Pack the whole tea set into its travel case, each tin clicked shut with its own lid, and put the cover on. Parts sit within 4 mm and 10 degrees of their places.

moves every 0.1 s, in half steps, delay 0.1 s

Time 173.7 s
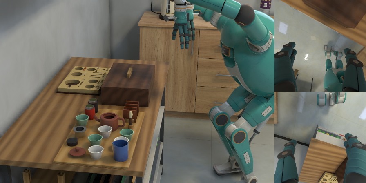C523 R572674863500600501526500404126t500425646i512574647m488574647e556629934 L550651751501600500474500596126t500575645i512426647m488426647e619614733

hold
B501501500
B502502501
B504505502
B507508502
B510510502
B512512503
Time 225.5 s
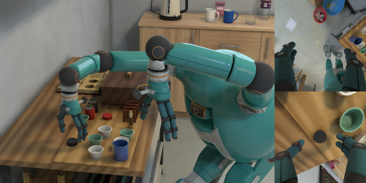C523 R439705626500600500578500438086t500447645i512551647m488551647e463656696 L516651539501600500447500585126t500575645i512426647m488426647e587614542

R500504500t500507500i500497500m500496500
R500510500t500508500i500496500m500495500
R498514500m500495500
R498514500t500502500i500496500m500495500
R498514502i500496500m500495500
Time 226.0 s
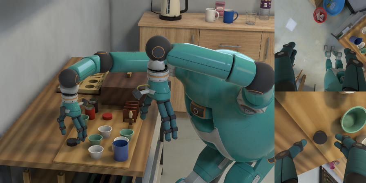C523 R439707626500600500578500438075t500455645i512547647m488546647e463657696 L516651539501600500447500585126t500575645i512426647m488426647e587614542

R498516502i500496500m500495500
R498514500t500502500i500496500m500495500
R500512500t500503500i500495500m500495500
R500510500t500505500i500495500m500495500
R500510500t500505500i500495500m500495500
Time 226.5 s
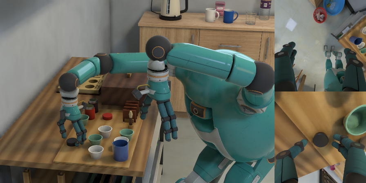C523 R439711626500600500578500438065t500457645i512541647m488538647e463659696 L516651539501600500447500585126t500575645i512426647m488426647e587614542

Rt500505500i500495500m500495500
R500504500t500505500i500495500m500495500
Rt500505500i500495500m500495500
Rt500505500i500495500m500495500
Rt500505500i500495500m500495500
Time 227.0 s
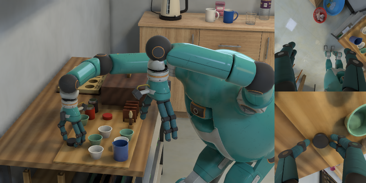C523 R439712626500600500578500438052t500464645i512535647m488532647e463660696 L516651539501600500447500585126t500575645i512426647m488426647e587614542

Rt500505500i500494500m500495500
Rt500505500i500494500m500495500
Rt500505500i500494500m500495500
Rt500505500i500494500m500495500
R500498500t500499500i500494500m500499500
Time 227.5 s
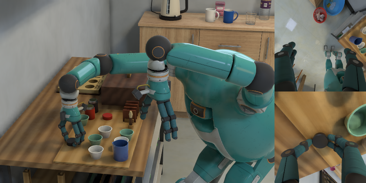C523 R439712626500600500578500438039t500470646i512527647m488526647e463660696 L516651539501600500447500585126t500575645i512426647m488426647e587614542

R500486502t500507498i500494498m500494498
R501472504t500522493i500484495m500484495
R502454510t500536484i500475490m500474490
R503440520t500538481i500472488m500472488
R507432543t500537482i500471488m500471488e498464539
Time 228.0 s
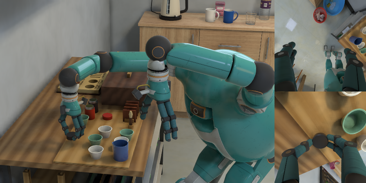C523 R439702628500600500578500438034t500473645i512525647m488524646e463656698 L516651539501600500447500585126t500575645i512426647m488426647e587614542

R511436567i500470488m500470488e501462565
R514448583
R515460591
R514476597
R514480597
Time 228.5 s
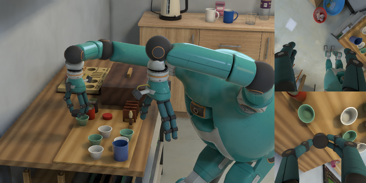C523 R443690648499600500578500438034t500474644i512525647m488524646e464649715 L516651539501600500447500585126t500575645i512426647m488426647e587613542

R516486599
R516490599
R517494601
R515500599
R514504593
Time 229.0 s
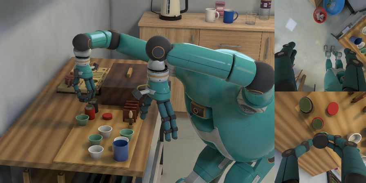C523 R447687676499600500578500438034t500474644i512525647m488524646e472645741 L516651539501600500447500585126t500575645i512426647m488426647e587613542

R512510585
R511518565
R507526543
R504526522
R499520508
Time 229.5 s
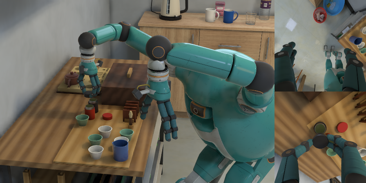C523 R450693694500600500578500438034t500474644i512525647m488524646e485640759 L516651539501600500447500585126t500575645i512426647m488426647e587613542

R500512500
hold
hold
hold
R503500506
R510504511
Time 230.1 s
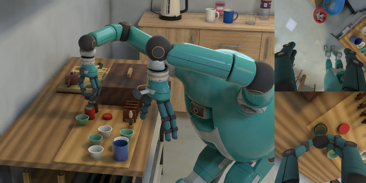C523 R450694694500600500578500438034t500474644i512525647m488524646e485641759 L516651539501600500447500585126t500575645i512426647m488426647e587613542

R515508516
R517510515
R512508512
R505508507
hold
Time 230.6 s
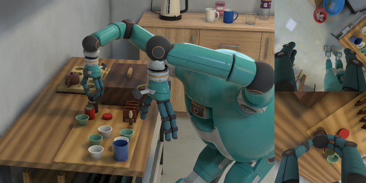C523 R453696698500600500578500438034t500474644i512525647m488524646e490638763 L516651539501600500447500585126t500575645i512426647m488426647e587613542

hold
hold
R500502500
R502506500500500502500
R502508500
R500508500
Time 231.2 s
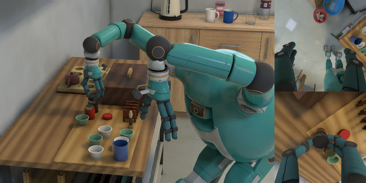C523 R453697698499600500578500438034t500474644i512525647m488524646e490638763 L516651539501600500447500585126t500575645i512426647m488426647e587613542

R500510500
R500510500
R500510500
R500510500
R500506500
